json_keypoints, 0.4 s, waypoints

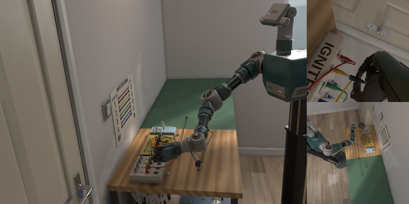R 754 -31 104, 54 -78 -31, 83 56 3, 0, tips 18 35 106, 19 55 108, 6 45 65, -10 42 57, -21 41 52. Base. Camera 1130 1194 851, -29 -89 -34, -94 33 -8
{"arm": {"points": [689.1, 63.3, 141.2, 745.4, -36.2, 103.4, 762.3, -24.8, 104.0], "thumb": [17.8, 34.7, 106.1], "index": [18.9, 55.5, 108.3], "middle": [6.4, 44.7, 64.7], "ring": [-10.2, 41.8, 57.4], "little": [-21.4, 40.8, 52.4]}, "base": [0.0, 0.0, 0.000]}

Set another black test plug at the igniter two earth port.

{"arm": {"points": [689.3, 64.7, 131.9, 745.8, -34.6, 93.9, 762.3, -23.4, 94.5], "thumb": [18.1, 38.6, 104.7], "index": [19.3, 51.7, 106.5], "middle": [6.3, 44.7, 64.3], "ring": [-10.3, 41.8, 57.3], "little": [-20.9, 40.8, 52.4]}, "base": [-0.1, -0.1, 0.000]}
